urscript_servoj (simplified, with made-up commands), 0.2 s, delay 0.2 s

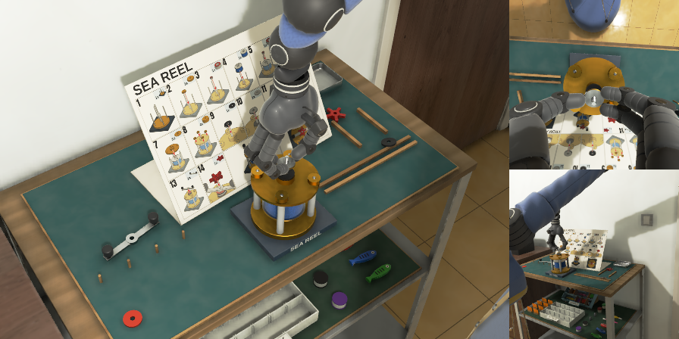R joints 123 24 -117 122 -64 19 104, 619 -47 174, 0 0 -100, 15 99 0, 22, tips 0 -25 159, 15 19 160, -15 20 160. Torso joints 674. Base. Camera 54 594 1039, 49 -49 -72, -70 -72 1
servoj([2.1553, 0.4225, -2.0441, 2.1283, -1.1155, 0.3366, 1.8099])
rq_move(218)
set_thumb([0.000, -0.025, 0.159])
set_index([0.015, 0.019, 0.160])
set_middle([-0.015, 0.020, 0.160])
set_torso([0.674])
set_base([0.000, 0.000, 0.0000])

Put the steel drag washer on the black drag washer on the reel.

servoj([2.1397, 0.4212, -2.0494, 2.1290, -1.1120, 0.3174, 1.8102])
rq_move(242)
set_thumb([0.000, -0.020, 0.157])
set_index([0.015, 0.017, 0.159])
set_middle([-0.015, 0.015, 0.158])
set_base([0.000, 0.000, 0.0001])
